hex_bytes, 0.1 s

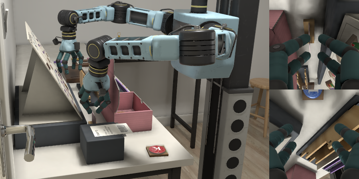R -271 388 1495, 1 100 0, 51 -1 86, 69, tips 19 -43 131, 19 42 131, -19 43 131, -19 -43 131. L -126 413 1097, -14 95 26, -95 -6 -31, 12, tips 19 14 131, 19 -14 131, -19 -14 131, -19 15 131. Base. Camera 508, 1 30 95, 100 -3 0

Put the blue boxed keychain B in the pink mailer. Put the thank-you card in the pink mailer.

8A47FB8738008008005FD800800800800800800800800800800800800800800800800800800E3A800800800800800800800800800800800800800800800
